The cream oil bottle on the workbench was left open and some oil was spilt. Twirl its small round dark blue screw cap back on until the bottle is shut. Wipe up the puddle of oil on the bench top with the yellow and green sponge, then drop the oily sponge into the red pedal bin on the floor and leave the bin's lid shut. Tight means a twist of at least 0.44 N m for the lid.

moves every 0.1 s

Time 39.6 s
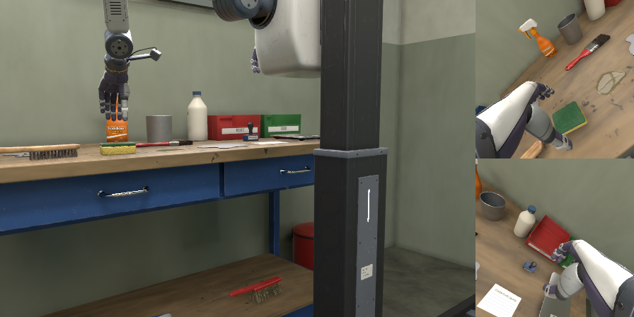C506 R525452640499600500443500582054t515512624i524582625m507582625r490540566l478539559e620390642 L416498532500600501545501411096t516512623i521395624m504394625r487393622l472397603e440386460

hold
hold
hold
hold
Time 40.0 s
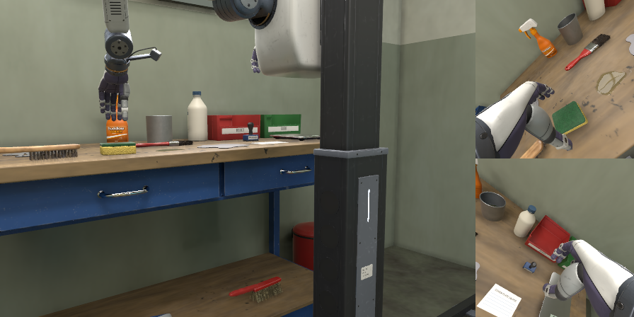C506 R525452640499600500443500582054t515512624i524582625m507582625r490540566l478539559e620390642 L416498532500600501545501411096t516512623i521395624m504394625r487393622l472397603e440386460

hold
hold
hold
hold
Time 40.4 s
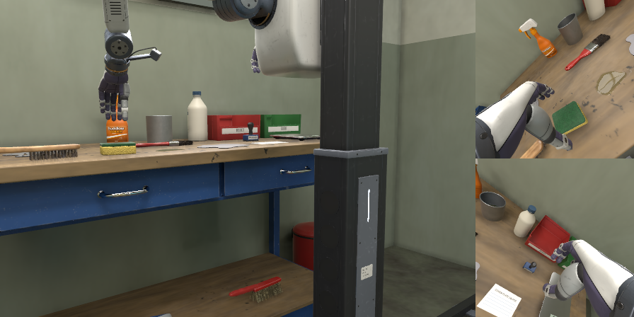C506 R525452640499600500443500582054t515512624i524582625m507582625r490540566l478539559e620390642 L416498532500600501545501411096t516512623i521395624m504394625r487393622l472397603e440386460

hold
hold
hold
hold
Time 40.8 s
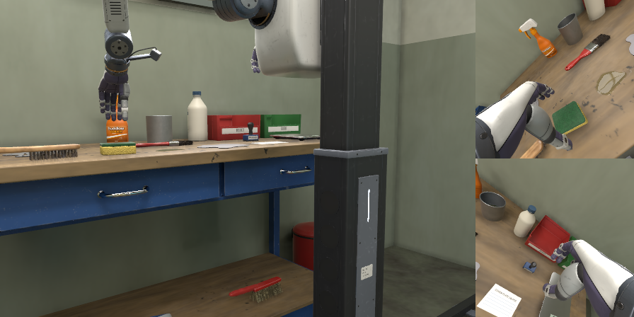C506 R525452640499600500443500582054t515512624i524582625m507582625r490540566l478539559e620390642 L416498532500600501545501411096t516512623i521395624m504394625r487393622l472397603e440386460

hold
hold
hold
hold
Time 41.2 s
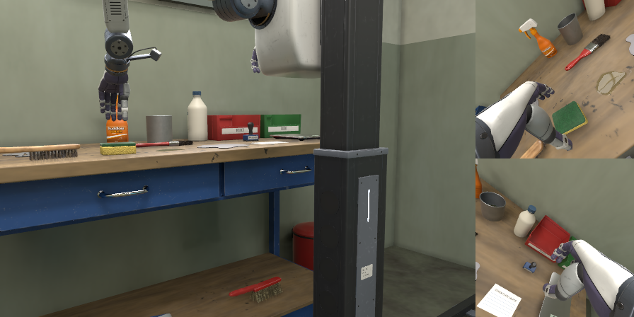C506 R525452640499600500443500582054t515512624i524582625m507582625r490540566l478539559e620390642 L416498532500600501545501411096t516512623i521395624m504394625r487393622l472397603e440386460

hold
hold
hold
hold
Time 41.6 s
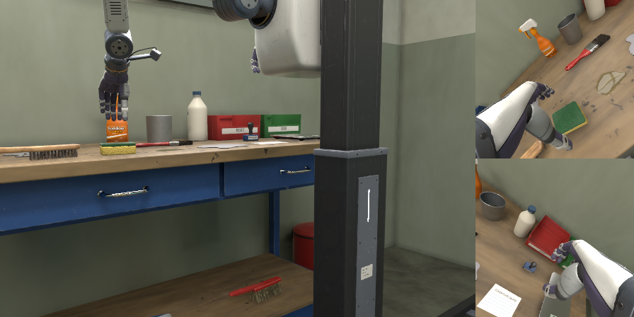C506 R525452640499600500443500582054t515512624i524582625m507582625r490540566l478539559e620390642 L416498532500600501545501411096t516512623i521395624m504394625r487393622l472397603e440386460

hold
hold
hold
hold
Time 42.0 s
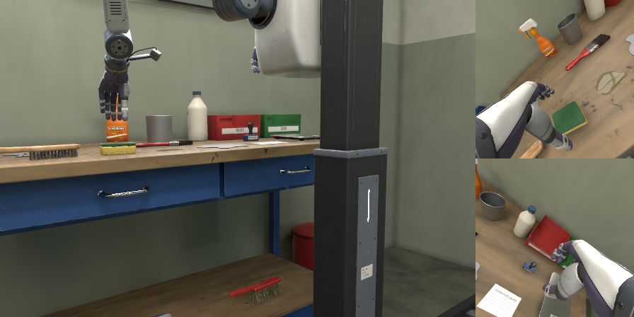C506 R525452640499600500443500582054t515512624i524582625m507582625r490540566l478539559e620390642 L416498532500600501545501411096t516512623i521395624m504394625r487393622l472397603e440386460

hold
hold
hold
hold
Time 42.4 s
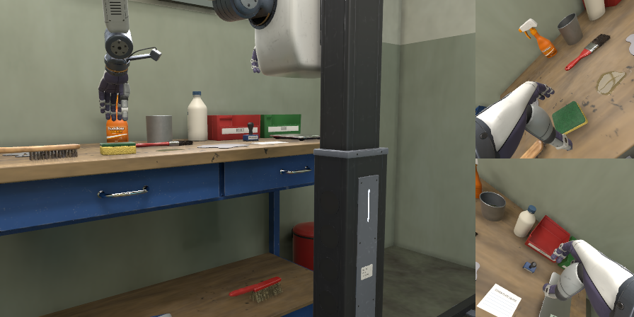C506 R525452640499600500443500582054t515512624i524582625m507582625r490540566l478539559e620390642 L416498532500600501545501411096t516512623i521395624m504394625r487393622l472397603e440386460

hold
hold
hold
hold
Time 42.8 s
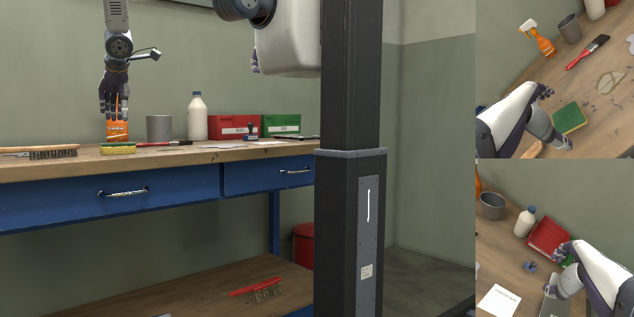C506 R525452640499600500443500582054t515512624i524582625m507582625r490540566l478539559e620390642 L416498532500600501545501411096t516512623i521395624m504394625r487393622l472397603e440386460

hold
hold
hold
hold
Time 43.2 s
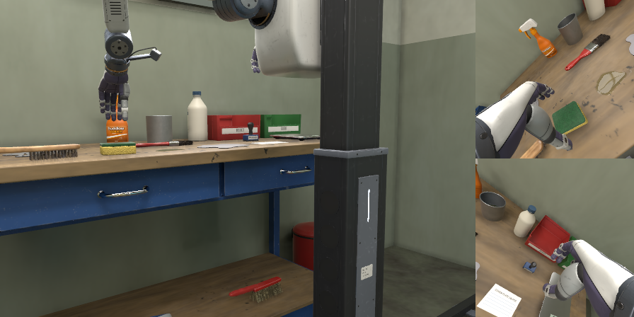C506 R525452640499600500443500582054t515512624i524582625m507582625r490540566l478539559e620390642 L416498532500600501545501411096t516512623i521395624m504394625r487393622l472397603e440386460

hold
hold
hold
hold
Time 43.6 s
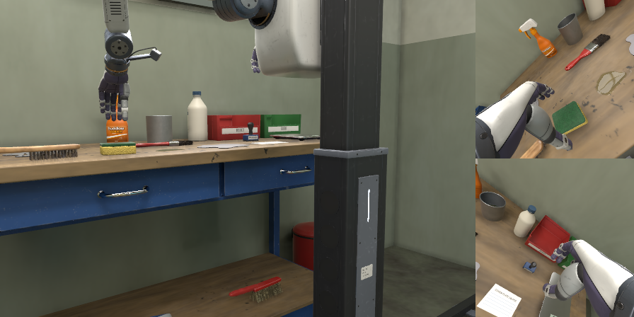C506 R525452640499600500443500582054t515512624i524582625m507582625r490540566l478539559e620390642 L416498532500600501545501411096t516512623i521395624m504394625r487393622l472397603e440386460

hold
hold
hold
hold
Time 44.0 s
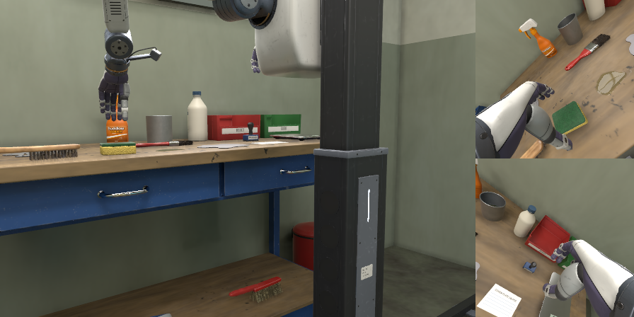C506 R525452640499600500443500582054t515512624i524582625m507582625r490540566l478539559e620390642 L416498532500600501545501411096t516512623i521395624m504394625r487393622l472397603e440386460

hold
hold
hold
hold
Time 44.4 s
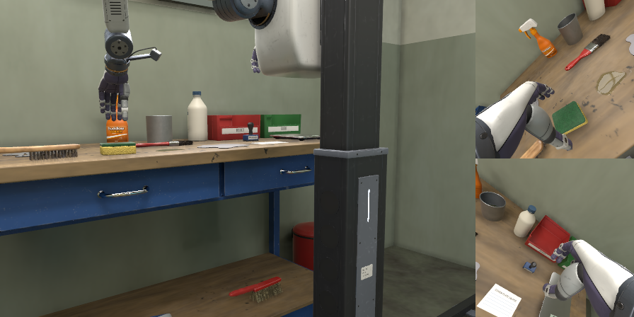C506 R525452640499600500443500582054t515512624i524582625m507582625r490540566l478539559e620390642 L416498532500600501545501411096t516512623i521395624m504394625r487393622l472397603e440386460

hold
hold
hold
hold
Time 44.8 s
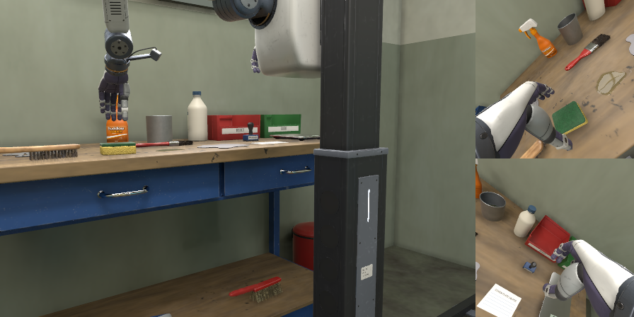C506 R525452640499600500443500582054t515512624i524582625m507582625r490540566l478539559e620390642 L416498532500600501545501411096t516512623i521395624m504394625r487393622l472397603e440386460

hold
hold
L498512501499500500500t499496501i500502501m500502500r500502500l500502501
L497524502t499490502i500510502m500511500r500511500l500504502
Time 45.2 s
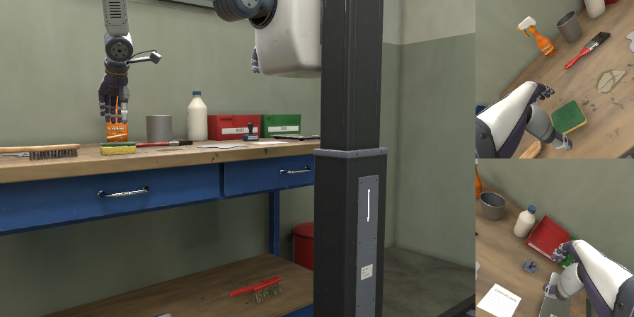C506 R526452640499600500443499582054t515512624i524582625m507582625r490540566l478539559e620390642 L416501532500600500545500411096t515510623i521396625m504395625r487395622l472399604e439388460

L497531502i500509501l500504502
L497533501m500505500r500505500l500503502
L499530500t500496501r500502500
L500524500t501487501i500505501m500503500r500501500
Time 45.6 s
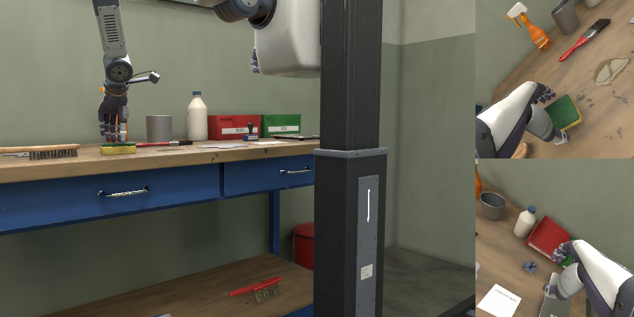C506 R525452640499600500443500582054t515512624i524582625m507582625r490540566l478539559e620390642 L415515532500600500545500411083t515501625i521404625m504403625r487404622l473404606e433401459

L500520500t500497500i500503500m500502500
L500516500t500492501i500506501m500504500
L500509500t500507499i500497500m500499500
Lm500499500
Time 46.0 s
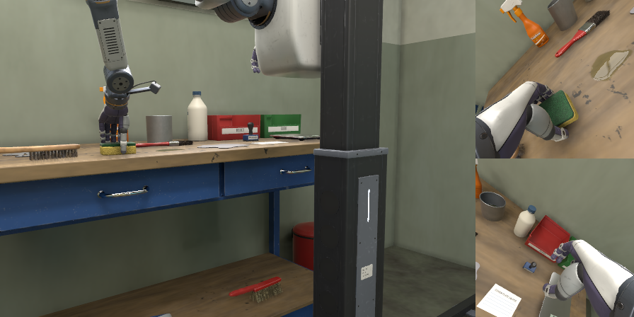C506 R525452640499600500443500582054t515512624i524582625m507582625r490540566l478539559e620390642 L415521532500600500545500411076t515497625i521407626m504406625r488404622l473404606e432409458

hold
hold
Lt500495500i500504500m500506500r500506500l500502501
Lt500489500i500510500m500512500r500512500l500507503
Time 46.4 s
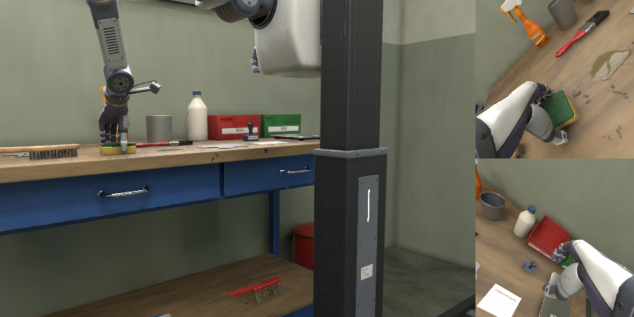C506 R526452640499600500443500582054t515512624i524582625m507582625r490540566l478539559e620390642 L415520532500600500545500411076t515498625i521407626m504408625r488408622l473405607e432409458

Lt500489500i500510500m500512500r500512500l500508503
Lt500490500i500509500m500512500r500512500l500511502
Lt500491500i500509500m500505500r500505500l500511500
Li500504500m500505500r500505500l500503499
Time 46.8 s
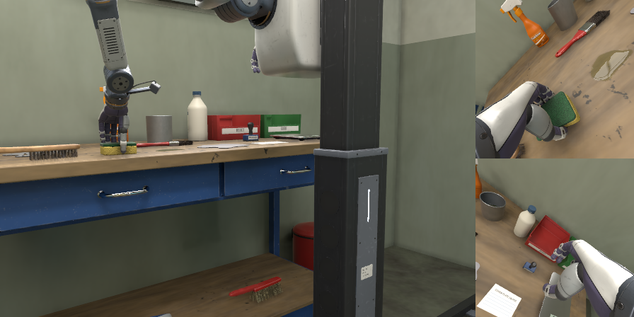C506 R525452640499600500443500582054t515512624i524582625m507582625r490540566l478539559e620390642 L415520532500600500545500411055t516489625i521419626m504419626r487419622l473419609e432409458

Lt499497500i500504500m500504500l500503500
Lt500499499i500502499m500502499r500505500l500504500
Lt500494499i500505499m500503499r500505500l500506500
Lt500488499i500506499m500503499r500505500
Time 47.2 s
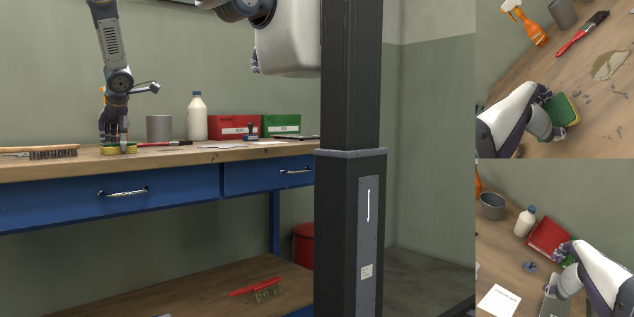C506 R525452640499600500443500582054t515512624i524582625m507582625r490540566l478539559e620390642 L415520532500600500545500411053t516489624i521421625m504422625r487423622l473423609e432409458

Lm500504500l500502500
Lt500489500i500505500m500504500r500504500l500503500
Lt499490499i500506500m500504500r500504500e502503496
Lt499490499m500505500r500505500l500503500e503506494
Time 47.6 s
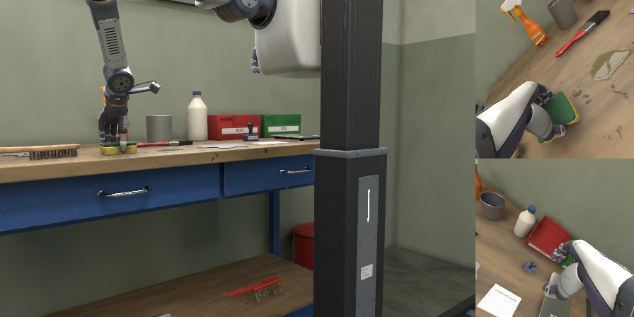C506 R525453640499600500443500582054t515512624i524582625m507582625r490540566l478539559e620390642 L415520532500600500545500411046t516485624i521424625m504424625r487426622l473426609e432409458

Li500506499m500505499r500505499l500503500e503507494
Lt499493499i500504499r500505499l500504500e503507494
Lt499494500e503506494
Lt499496500i500502500m500502500e503505494
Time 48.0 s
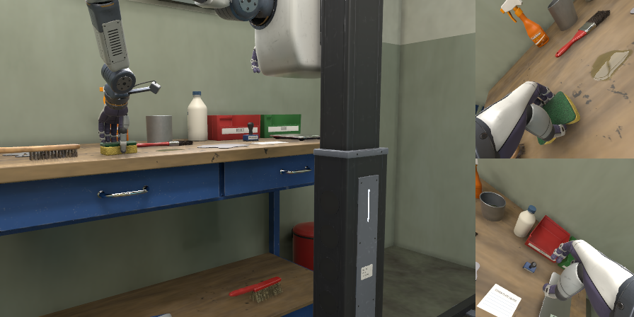C506 R525452640499600500443500582054t515512624i524582625m507582625r490540566l478539559e620390642 L415520532500600500545500411044t516485625i521426625m504427625r487429622l472429609e433412455

Lt499496500e503507495
Lt499496499i500501500e503507495
Lm500501500e503506495
Le503506495
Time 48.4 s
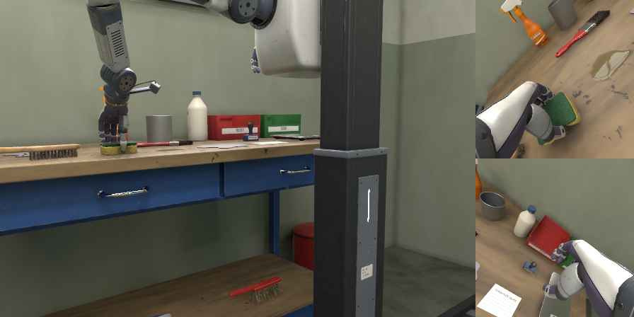C506 R525452640499600500443500582054t515512624i524582625m507582625r490540566l478539559e620390642 L415520532500600500545500411047t516488624i521425625m504426625r487429622l472429609e435414452

Lt499495500e503506495
Le504508494
hold
Le503507496
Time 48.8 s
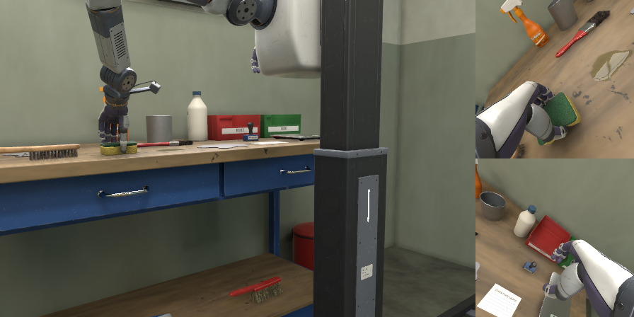C506 R525452640499600500443500582054t515512624i524582625m507582625r490540566l478539559e620390642 L415520532500600500545500411049t516489624i521425625m503426626r487429622l472429609e436417450

Lt499493500e504507494
Le503507496
Le503506496
L501497502500501500500e503505496
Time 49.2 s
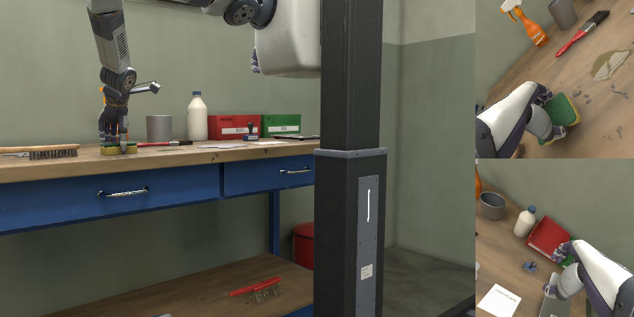C506 R525452640499600500443500582054t515512624i524582625m507582625r490540566l478539559e620390642 L415520532500600500545500411048t516489625i521425625m503426626r487429622l472429609e438420448

L504490506500502500500e503502497
L510485513500505500500
L519490526500509499500
L523498534499511499500
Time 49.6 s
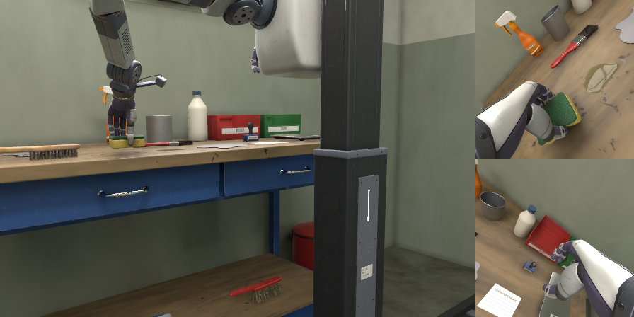C506 R526452640499600500443499582054t515512624i524582625m507582625r490540566l478539559e620390642 L421516541500600500535500407048t516489625i521425625m503426626r487429622l472429609e437421449

L522504531500510500500
L518508523500507500500t499494500
L517512516500503500500
L517513513
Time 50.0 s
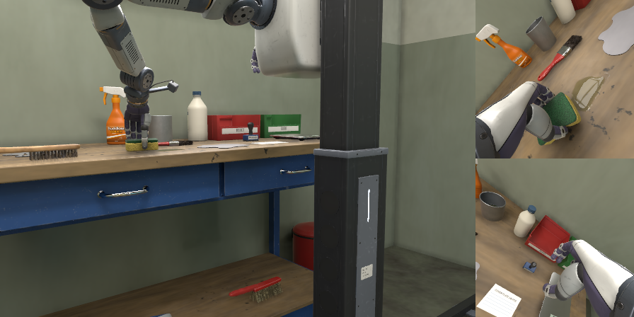C506 R525452640499600500443500582054t515512624i524582625m507582625r490540566l478539559e620390642 L429520550500600499527499404049t516489625i521425625m503426626r487429622l472429609e431427456

L519509513
L521504515t499492500
L523503517t500490499i500503500m501502499
L525502518
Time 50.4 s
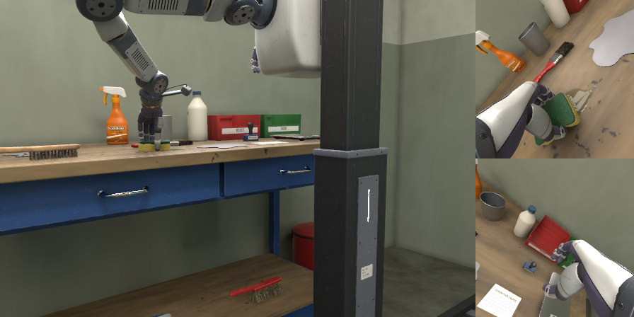C506 R525452640499600500443499582054t515512624i524582625m507582625r490540566l478539559e620390642 L438522557500600499528500404047t515488625i520426625m504427625r487430622l472429609e428432462

L526502517
L526502517t500493500m500501500
L525502517t500495500i501501500
L525502517e492513524
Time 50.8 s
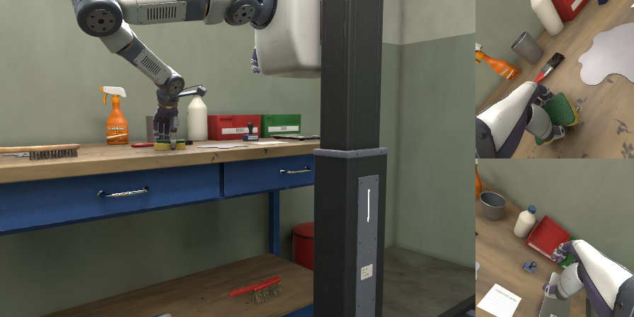C506 R525452640499600500443499582054t515512624i524582625m507582625r490540566l478539559e620390642 L447522564500600500528500404046t515488625i520426625m504427625r487430622l472429609e424438471

L526502514
L525501508t500495500
L519501493m500501500
L510502481i500501500
